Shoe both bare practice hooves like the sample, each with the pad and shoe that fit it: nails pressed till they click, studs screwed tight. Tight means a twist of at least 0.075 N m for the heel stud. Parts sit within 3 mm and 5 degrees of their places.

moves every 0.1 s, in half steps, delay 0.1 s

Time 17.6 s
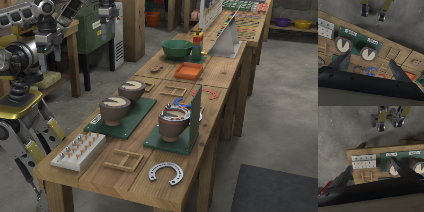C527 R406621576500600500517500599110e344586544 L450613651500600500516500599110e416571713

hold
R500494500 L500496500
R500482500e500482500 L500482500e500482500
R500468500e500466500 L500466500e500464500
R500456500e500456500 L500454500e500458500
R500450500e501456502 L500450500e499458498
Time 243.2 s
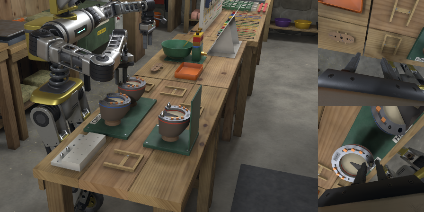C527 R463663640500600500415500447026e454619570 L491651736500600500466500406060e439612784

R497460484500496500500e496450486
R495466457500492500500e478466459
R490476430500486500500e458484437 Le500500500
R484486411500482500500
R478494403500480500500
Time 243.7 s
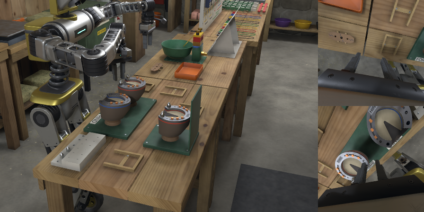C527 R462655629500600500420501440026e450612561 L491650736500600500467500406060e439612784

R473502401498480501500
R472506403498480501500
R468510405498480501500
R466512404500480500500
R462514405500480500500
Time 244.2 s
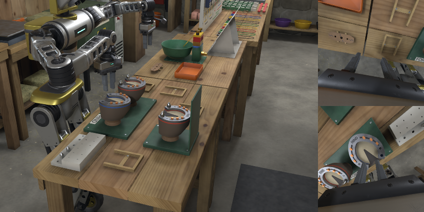C527 R453657599500600500434501425026e418613536 L491651736500600500467500406060e439612784

R461518408498482501500
R459522409498482501500
R455524410500480500500
R452528414500480500500
R453532416498482501500
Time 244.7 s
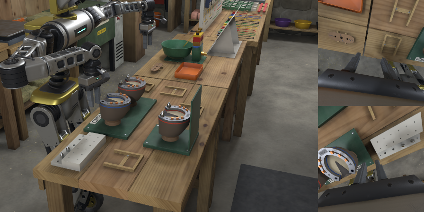C527 R442662576500600501447501415026e389611531 L491651736500600500467500406060e439612784

R452536418498482501500
R449540420500482500500
R448548424500482500500
R450554432500484500500
R459558446500488500500
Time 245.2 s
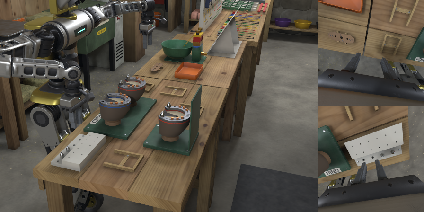C527 R428674554500600500462500407026e361604536 L491651736500600500467500406060e439612784

R468558461500490500500
R480552478e496500502
R491544489497496499500e501508497
R498534496
R500528500500500500500
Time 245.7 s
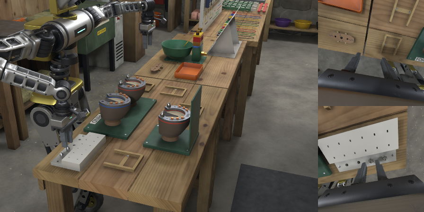C527 R422688546500600500469500405026e357602539 L491651736500600500466500406060e439612784

R500524500
R500522500
R500516500
R500508500
hold
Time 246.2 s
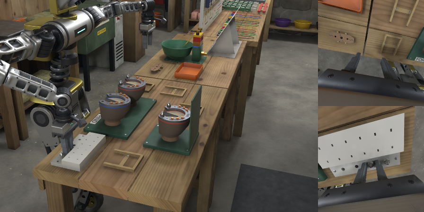C527 R422694546500600500469500405026e360603537 L491651736500600500467500406060e439612784

hold
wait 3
R500500500500500500474
hold
hold
hold
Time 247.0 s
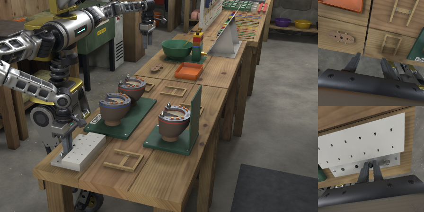C527 R422694546500600500469500405013e360603537 L491651736500600500466500406060e439612784

R500492500
R500478500
R503460501500496500500
R504440505500492500500
R510432513500474500500
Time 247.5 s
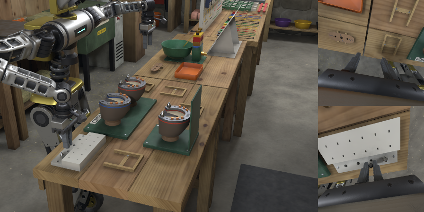C527 R422686547500600500471500404013e356602539 L491651736500600500467500406060e439612784

R521434528500448500500
R527442538500428500500
R531452541500418500500
R530460544500412500500
R530466546500410500500
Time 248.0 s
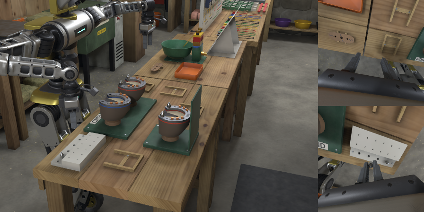C527 R428671556500600500530500405013e359602538 L491651736500600500467500406060e439612784

R529470548501410502500
R529474548501410502500
R527478549500408500500
R527480547502406499500
R527480547502406499500
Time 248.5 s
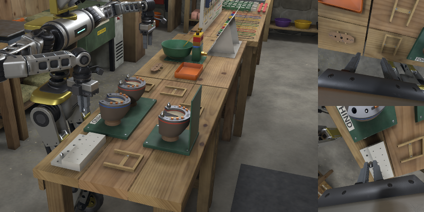C527 R437663570500600500596500471013e376609532 L491651736500600500466500406060e439612784

R526482550500408500500e570514490
R526484550500408500500e574510495
R526486550500406500500
R524486551500406500500
R522488552502406499500
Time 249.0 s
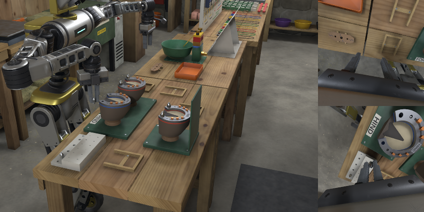C527 R444659584500600500582500558013e396613531 L491651736500600500466500406060e439612784

R522490552502406499500
R522492552500406500500e573504514
R520494552500406500500
R520496552500406500500
R520498552500404500500
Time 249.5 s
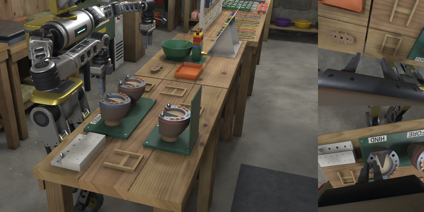C527 R449657597500600500513500599013e413614535 L491651736500600500466500406060e439612784

R518500553500404500500
R515504550500410500500
R512508545500420500500
R510512535502434499500e535504526
R507516527502450499500
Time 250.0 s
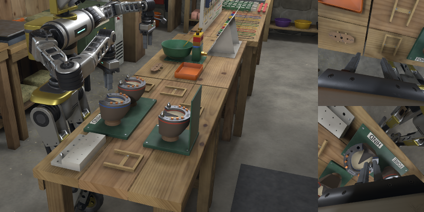C527 R454658612500600500431500572013e432617545 L491651736500600500466500406060e439612784

R504518520500466500500
R503518512500480500500
R500516504
R500512500500498500500
R500508500
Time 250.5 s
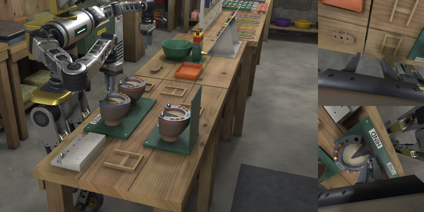C527 R455663615500600500419500559013e434620547 L491651736500600500466500406060e439612784

hold
hold
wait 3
R500500500500492500500
R500502500500482500500
R500502500500480500500
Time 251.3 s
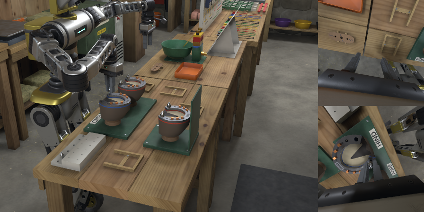C527 R455663615500600500417500555013e434620547 L491651736500600500467500406060e439612784

R499502498500482500500
R499504498500488500500
R500506500500494500500
R500508500
R500506500500506500500
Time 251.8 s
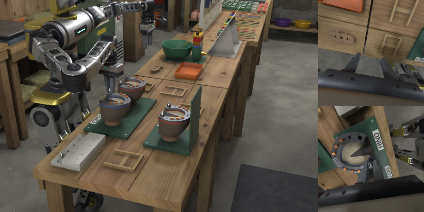C527 R454664615500600500411500545013e434621546 L491651736500600500467500406060e439612784

R500502500500536500500
R500504500500568500500
R500504500500592500500
R500504500500608500500
R500504500500614500500
